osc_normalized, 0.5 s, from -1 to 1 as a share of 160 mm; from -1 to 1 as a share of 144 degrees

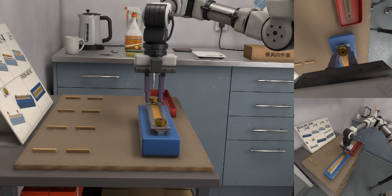R 579 221 89, -1 0 -100, -94 -34 1, 25. Base. Camera 316 1295 349, 25 -94 -23, -96 -26 4

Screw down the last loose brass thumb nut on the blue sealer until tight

[-0.015, 0.004, -0.007, 0.003, 0.000, 0.051, 0.33, 0.000, 0.000, 0.000]
